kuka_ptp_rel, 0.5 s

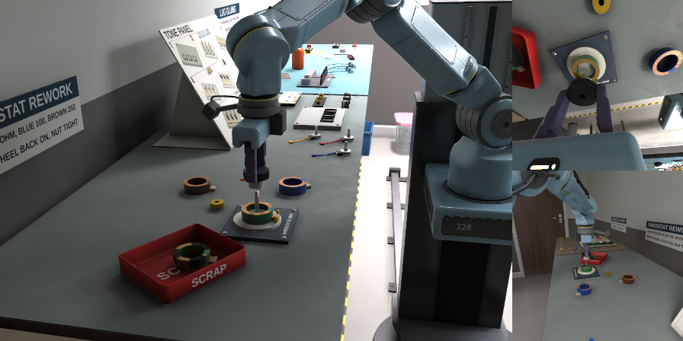R joints 69 44 41 75 -53 85 -138, 468 -435 100, 0 -1 -100, -100 6 0, 41. Torso joints 429. Camera 1278 -254 405, -91 -21 -35, -22 98 -2

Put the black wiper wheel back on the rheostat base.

PTP_REL {A1 -0.59, A2 0.41, A3 -0.21, A4 -0.52, A5 -0.12, A6 0.10, A7 0.19}
GRIP(31.4)
